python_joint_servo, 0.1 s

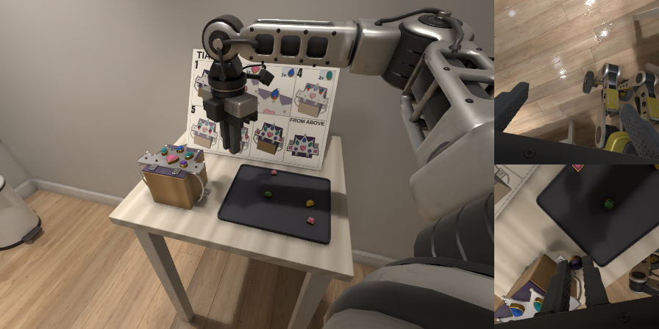R joints 107 57 -102 99 -81 91 -55, 451 -288 904, -1 0 -100, -100 -10 1, 15. L joints 20 116 15 115 -50 109 -149, 259 362 1090, 0 0 -100, 0 -100 0, 110. Torso joints 305. Base. Head -39 39. Camera 107 -54 1189, 60 -49 -63, -63 -78 0
right.servo_j([1.861, 0.995, -1.778, 1.725, -1.408, 1.593, -0.953])
right.gripper.move(0.015)
left.servo_j([0.355, 2.031, 0.261, 2.013, -0.868, 1.898, -2.603])
left.gripper.move(0.110)
torso.move(0.305)
base.move(0.000, 0.000, 0.000)
head.move(-0.680, 0.684)

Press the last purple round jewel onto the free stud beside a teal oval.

right.servo_j([1.859, 0.789, -1.785, 1.564, -1.366, 1.565, -0.994])
right.gripper.move(0.008)
left.servo_j([0.355, 2.029, 0.260, 2.013, -0.869, 1.898, -2.602])
head.move(-0.678, 0.684)
